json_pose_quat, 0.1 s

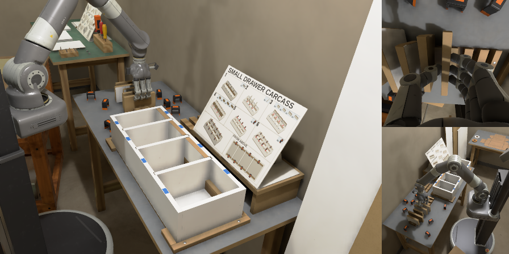R 606 43 95, 1 3 -100, -30 -95 -3, 13, tips 0 -19 176, 30 18 178, 0 18 178, -30 18 178. Base. Camera -378 -1221 835, 64 58 -50, 69 -72 5
{"arm": {"position": [0.606, 0.043, 0.095], "rotation": [0.016, -0.988, 0.151, -0.001], "gripper": 0.013, "thumb": [0.000, -0.019, 0.176], "index": [0.030, 0.018, 0.178], "middle": [0.000, 0.018, 0.178], "ring": [-0.030, 0.018, 0.178]}, "base": [0.000, 0.000, 0.000]}

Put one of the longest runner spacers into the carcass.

{"arm": {"position": [0.606, 0.042, 0.125], "rotation": [0.017, -0.988, 0.151, -0.002], "gripper": 0.000, "thumb": [0.000, -0.007, 0.171], "index": [0.030, 0.011, 0.175], "middle": [0.000, 0.010, 0.175], "ring": [-0.030, 0.012, 0.176]}}
